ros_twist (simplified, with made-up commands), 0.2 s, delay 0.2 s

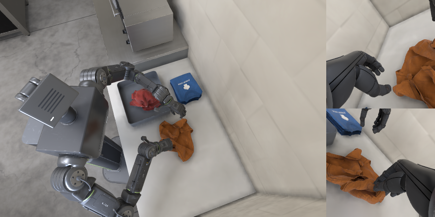R 405 3 160, 6 3 -100, 85 51 7, 0, tips 14 36 105, 19 45 106, 3 41 105, -11 38 103, -23 40 92. L 463 182 186, 8 -4 -100, -92 39 -9, 32, tips 13 -17 105, 17 -61 105, 3 -61 106, -11 -62 102, -23 -63 92. Base. Camera 450 -215 1208, -7 39 -92, 100 6 -5

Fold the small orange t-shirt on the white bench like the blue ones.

right_twist: {linear: {x: 0.013, y: -0.026, z: 0.015}, angular: {x: 0.01, y: -0.03, z: 0.04}}
right_gripper: {position: 0.000}
right_thumb: {thumb_x: 0.000, thumb_y: 0.000, thumb_z: 0.000}
right_index: {index_x: 0.000, index_y: 0.000, index_z: 0.000}
right_middle: {middle_x: 0.000, middle_y: 0.000, middle_z: 0.000}
right_ring: {ring_x: 0.000, ring_y: 0.000, ring_z: 0.000}
right_little: {little_x: 0.000, little_y: 0.000, little_z: 0.000}
left_twist: {linear: {x: 0.000, y: 0.000, z: 0.000}, angular: {x: 0.00, y: 0.00, z: 0.00}}
left_gripper: {position: 0.032}
left_thumb: {thumb_x: 0.000, thumb_y: 0.000, thumb_z: 0.000}
left_index: {index_x: 0.000, index_y: 0.000, index_z: 0.000}
left_middle: {middle_x: 0.000, middle_y: 0.000, middle_z: 0.000}
left_ring: {ring_x: 0.000, ring_y: 0.000, ring_z: 0.000}
left_little: {little_x: 0.000, little_y: 0.000, little_z: 0.000}
cmd_vel: {linear: {x: 0.000, y: 0.000}, angular: {z: 0.00}}
